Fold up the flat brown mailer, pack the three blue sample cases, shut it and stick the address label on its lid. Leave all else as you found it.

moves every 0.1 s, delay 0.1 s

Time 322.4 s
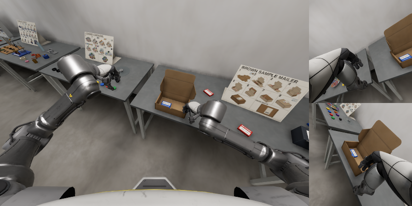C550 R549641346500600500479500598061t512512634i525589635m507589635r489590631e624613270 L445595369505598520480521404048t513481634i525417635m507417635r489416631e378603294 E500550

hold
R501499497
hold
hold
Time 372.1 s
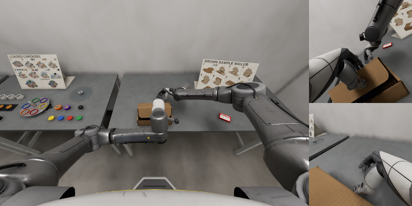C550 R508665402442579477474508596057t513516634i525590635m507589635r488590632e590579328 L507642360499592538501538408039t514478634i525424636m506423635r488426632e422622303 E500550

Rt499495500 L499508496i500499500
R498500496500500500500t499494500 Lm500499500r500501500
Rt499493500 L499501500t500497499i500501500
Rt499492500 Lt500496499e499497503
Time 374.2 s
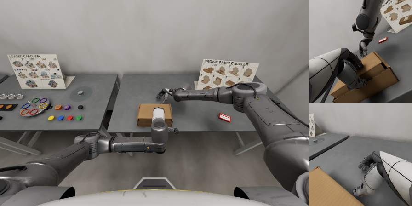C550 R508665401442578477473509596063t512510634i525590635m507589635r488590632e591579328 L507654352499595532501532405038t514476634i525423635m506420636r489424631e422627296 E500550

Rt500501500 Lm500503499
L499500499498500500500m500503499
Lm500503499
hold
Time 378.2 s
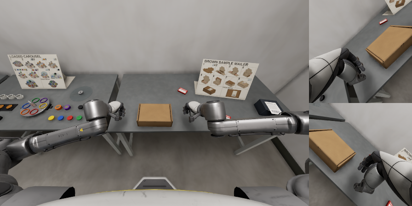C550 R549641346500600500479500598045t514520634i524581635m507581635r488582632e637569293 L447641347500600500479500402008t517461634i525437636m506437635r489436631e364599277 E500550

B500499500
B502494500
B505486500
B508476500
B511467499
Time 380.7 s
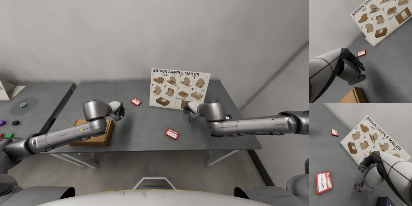C550 R549641346500600500479500598045t514520634i524581635m507581635r488582632e636569293 L446641346500600500479500402008t517461634i525437636m506437635r489436631e363599277 E500550

hold
hold
hold
R524507488512504501500
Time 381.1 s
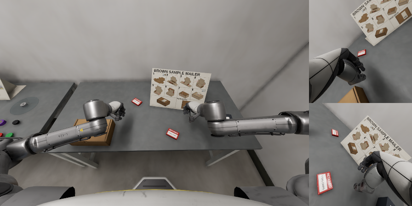C550 R549641346500600500479500598045t514520634i524581635m507581635r488582632e637569293 L447641347500600500479500402008t517461634i525437636m506437635r489436631e364599278 E500550

R547513476524508501500
R561517465531510501500e529517420
R561518465532510500500e522510428
R559521467531509500500e514508438
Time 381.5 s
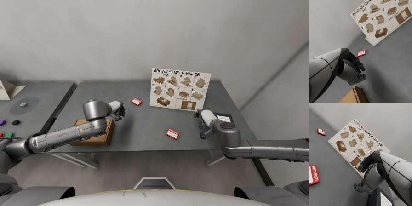C550 R567645339501595532490468594045t514521634i524581635m507581635r488582632e645574273 L447641347500600500479500402008t517461634i525437636m506437635r489436631e364599278 E500550

R558522469530509500500e507509450
R558522469530509500500e502514459
R559521468531509501500e497520468
R559521468531510501500e492529474
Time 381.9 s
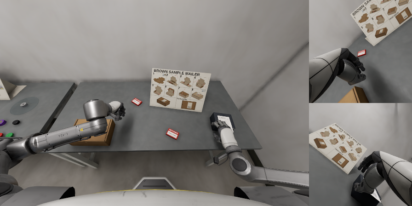C550 R592653328507573568501432573045t514521634i524581635m507581635r488582632e649578251 L447641347500600500479500402008t517461634i525437636m506437635r489436631e364599278 E500550

R554520471529509501500e488534479
R534513481519506500500e491525488
hold
hold
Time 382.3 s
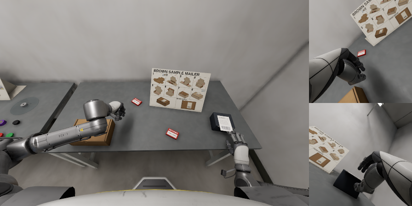C550 R609659320513547587508412547045t514521634i524581635m507581635r488581632e646588243 L446641347500600500479500402008t517461634i525437636m506437635r489436631e364599278 E500550

R499499499
R500499501t500501500i500498500m500498500r500497499
R504501516t501505500i500495500m500495500r500494499
R508503532m500495500
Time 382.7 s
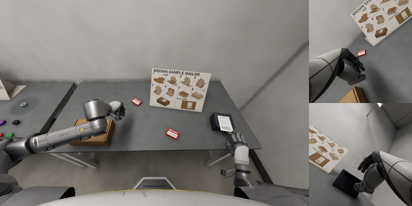C550 R610659321514547587508412547043t514521634i524580635m507580635r489580631e646589243 L447641347500600500479500402008t517461634i525437636m506437635r489436631e364599278 E500550

R508503535t501504500i500495500m500495500r500496500
R505501527t501504500
R502500514t500507499i500496499m500498499
Rt500499500i500499500m500499500
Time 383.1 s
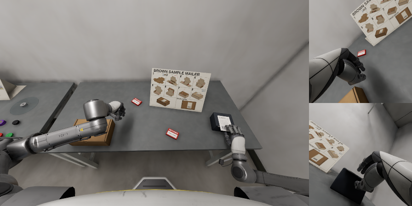C550 R613660334514547587508412547031t515527634i524574635m506574635r489575631e645591247 L447641347500600500479500402008t517461634i525437636m506437635r489436631e364599278 E500550

Rt500501500i500499500m500499500
Rt500507498i500496499m500497499
Rt500500501i501500500m500501500
Rm500501501
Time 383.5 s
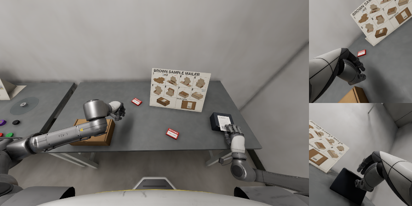C550 R613660334514547587508412547023t516532633i524571635m506572635r489574631e645591248 L447641347500600500479500402008t517461634i525437636m506437635r489436631e364599278 E500550

R499499500t499496501i500503501m500501501
hold
R500499500
hold
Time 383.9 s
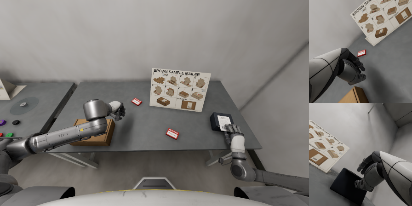C550 R613660334514547587508412547029t515528634i525574636m506573636r489574631e645591248 L447641347500600500479500402008t517461634i525437636m506437635r489436631e364599278 E500550

hold
R499499499
Rt501504500i500496500m500496500r500497500
Rt501505500i500495500m500494500r500496500
Rt501505500i500494500m500494500r500496500
Rt501504500i500494500m500494500r500496500
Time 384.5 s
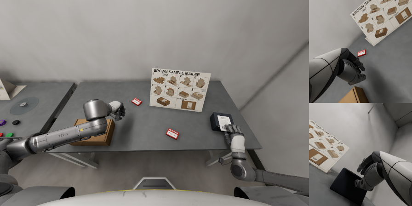C550 R613660334514547587508412547023t515531634i525570636m506570636r489572631e645591248 L447641347500600500479500402008t517461634i525437636m506437635r489436631e364599278 E500550

Rt501504500i500494500m500494500r500496500
Rt501504500i500494500m500494500r500496500
Rt501504500i500494499m500494499r500496500
Rt501504500i500494499m500494499r500496500
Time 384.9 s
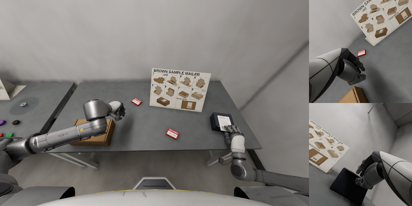C550 R613660334514547587508412547010t516536634i525563636m506562636r489567631e645591248 L447641347500600500479500402008t517461634i525437636m506437635r489436631e364599278 E500550

Rt501504500i500495500m500494500r500496500
Rt501504500i500501500m500500499r500496500
Rt500501500i500499500m500498499r500495500
Rt500506498i499497498m500497498r500493500
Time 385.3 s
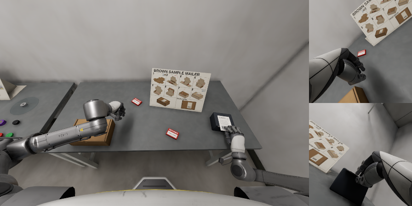C550 R613660334514547587508412547003t517540635i525559636m507559636r489562631e645591248 L447641347500600500479500402008t517461634i525437636m506437635r489436631e364599278 E500550

Rt501510496i499492497m500494498r500493500
Rt501513495i498492497
Rt501511496m499494497r500497499
Rt501511496m499494497r500496498
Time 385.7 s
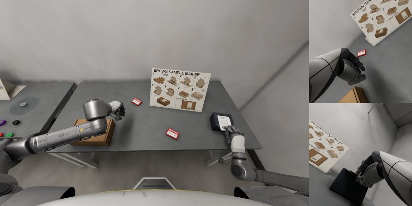C550 R613660335514547587508412546000t517542633i525558635m507558636r489556632e645591248 L447641347500600500479500402008t517461634i525437636m506437635r489436631e364599278 E500550

R499495499t500511496
R499485499t500511496r500497499
R499475497t500510496
R498468494t500510497m500496499
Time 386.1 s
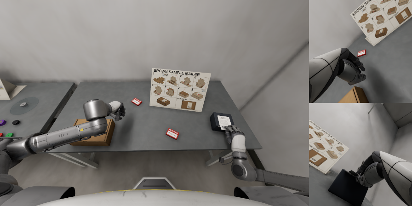C550 R613657335514547587508412547000t517543633i524557635m506557635r488555631e645589248 L447641347500600500479500402008t517461634i525437636m506437635r489436631e364599278 E500550

R498463489501500500500t499508498e510472497
R497460484t499508497r500499500e511467495
R492459482t499509497i499493498e509469494
R483460485t499509497m499495498e507474496
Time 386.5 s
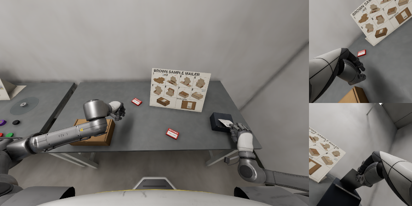C550 R612643331514547587508412547000t518544633i524557635m507556635r488553631e650577246 L447641347500600500479500402008t517461634i525437636m506437635r489436631e364599278 E500550

R468468496501499500500t499510497
R451483511501497500500t499510496r500499500
R440495522501497500500t499511496i499493497m500496498
R436499526501497500500t499511496
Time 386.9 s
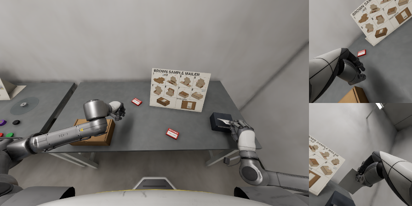C550 R600631329513547587507412547000t517544633i524556635m506556635r488552631e651574246 L447641347500600500479500402008t517461634i525437636m506437635r489436631e364599278 E500550

R436499525500497500500t499511496r500499500e478549527
R436498525500496500500t499511496e474546531
R436498525500496500500t498511496e469545533
R436498525500496500500t498511496r500499500e464545533
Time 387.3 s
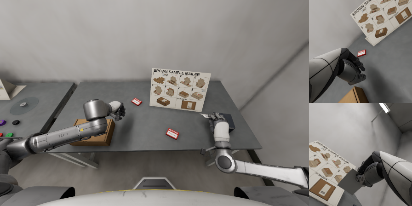C550 R574631340510547588505412547000t517544633i524556635m506556635r488551631e642594256 L447641347500600500479500402008t517461634i525437636m506437635r489436631e364599278 E500550

R435499525500496500500t498511496e460543534
R436499525t498511496e456539535
R436499525500497501500t498510496e453534535
R437499525500496501500t498510497e451529535
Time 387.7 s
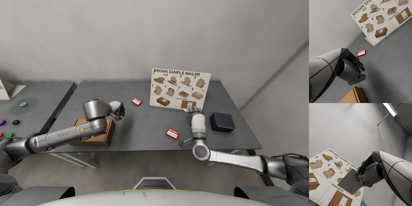C550 R548631350507547588503412547000t517544633i524556635m506556635r488550631e626612269 L447641347500600500479500402008t517461634i525437636m506437635r489436631e364599278 E500550

R437499525500496500500t497510497e449524534
R437499525500497500500t497511497e447520534
R437499525500497500500t497511496e445515532
R436499525500496500500t497510496e445512531
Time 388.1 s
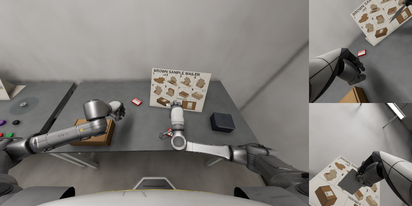C550 R522631361503547588502412547000t517544634i524556635m506556636r488550631e605623283 L447641347500600500479500402008t517461634i525437636m506437635r489436631e364599278 E500550

R450498519t497510496e456506523
R474499509t497510496
Rt497510496
Rt496510496
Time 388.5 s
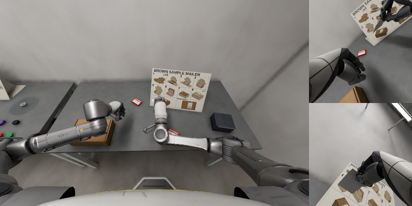C550 R503630369501547588500412547000t517544634i524556635m506556636r488550631e588626292 L447641347500600500479500402008t517461634i525437636m506437635r489436631e365599277 E500550

Rt496510496
Rt496510497
Rt496510497
R501500500t496510497
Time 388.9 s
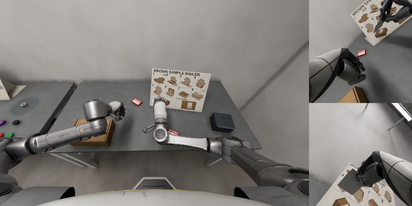C550 R502631369500547588500412547000t517544633i524556635m506556635r488550631e587626292 L447641347500600500479500402008t517461634i525437636m506437635r489436631e364599277 E500550

Rt496510496
Rt496510496m500495498
R502499499t495510496
Rt495510496
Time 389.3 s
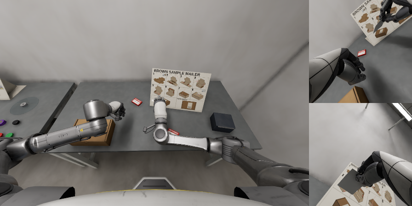C550 R503631369500547588500412547000t517544634i524556635m506556636r488550631e588626292 L447641347500600500479500402008t517461634i525437636m506437635r489436631e365599277 E500550

Rt495510496
Rt495510496 B498504500
Rt495510497 B495512500
Rt495510497i500494498 B491521500
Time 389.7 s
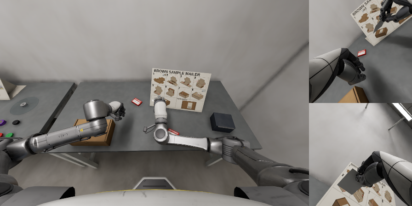C550 R503631369500547588500412547000t517543633i524556635m507555636r488550631e588626292 L447641347500600500479500402008t517461634i525437636m506437635r489436631e364599277 E500550

Rt495511497 B487529500
Rt495510496 B483537500
Rt495510496 B480545500
Rt495510496 B478551500
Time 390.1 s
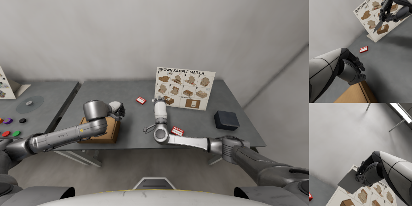C550 R503631369500547588500412547000t517544634i525556635m507556636r488550631e587626291 L446641346500600500479500402008t517461634i525437636m506437635r489436631e364599277 E500550

Rt495511496 B475556500
Rt495511496 B473560500
Rt495511496 B472564499
Rt495510496 B471567499
